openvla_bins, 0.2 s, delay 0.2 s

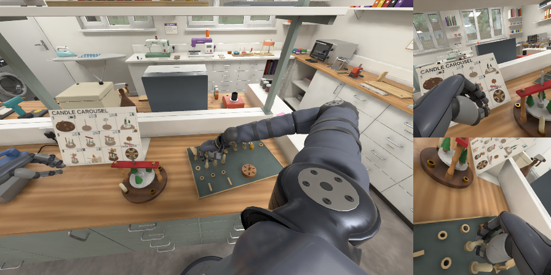R 2 114 709, 0 73 68, -89 -31 33, 6, tips 14 35 125, 24 56 126, 6 57 126, -10 40 65, -21 39 59. L -534 113 504, 53 33 78, 0 92 -39, 5, tips 15 -37 125, 21 -57 126, 4 -57 126, -12 -57 122, -28 -60 109. Base. Head -41 43. Camera 638, 0 -73 -68

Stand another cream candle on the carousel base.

128 122 123 128 128 128 0 128 128 128 128 128 128 128 128 128 128 128 127 128 128 128 128 128 128 128 128 128 14 128 128 128 128 128 128 128 128 128 128 128 128 128 128 128 128 128 128 128 128
